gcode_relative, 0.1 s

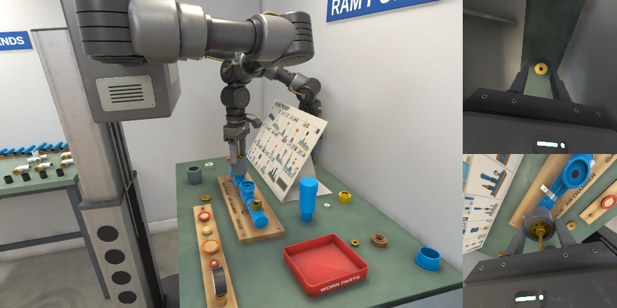R 312 53 139, 0 0 -100, -56 -83 0, 57. L 637 231 39, 0 0 -100, 100 10 -1, 44. Base. Camera 216 -767 491, 8 92 -38, 99 -11 -6

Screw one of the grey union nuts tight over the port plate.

T1 G91 G1 X-0.1 Y-0.3 Z-0.6 A0.0 B0.0 C-11.8 S52.1
